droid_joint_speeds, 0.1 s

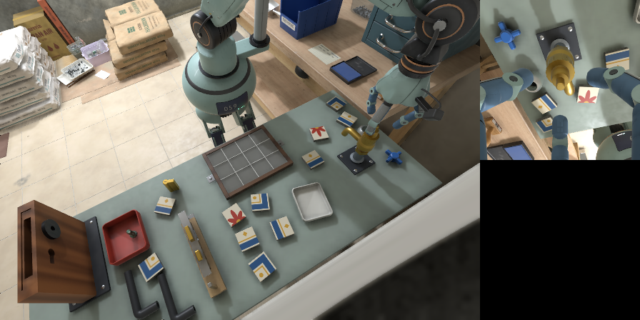R joints -22 31 66 -3 75 155, 537 216 181, -1 0 -100, -67 -74 1, 60, tips 0 -38 147, 33 19 146, -33 19 146. Torso joints 256. Base. Camera 757 -217 642, -51 15 -85, 41 91 -9

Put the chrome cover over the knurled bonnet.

[-0.23, -0.12, 0.16, -0.03, -0.04, -0.57, 0.58, 0.000, 0.000, 0.000, 0.000, 0.000, 0.000, 0.000, 0.000, 0.000, 0.000, 0.000, 0.000, 0.00]
